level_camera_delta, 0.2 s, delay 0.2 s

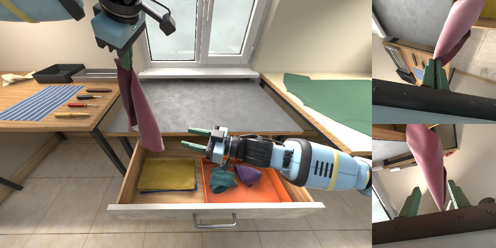R 8 319 277, -93 10 36, -36 -1 -93, 55. L -158 106 352, -34 84 41, -27 33 -90, 3. Base. Head 0 43. Camera 613, 0 68 73, 100 0 0

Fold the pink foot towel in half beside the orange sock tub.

L500500500500500500497 B500500500
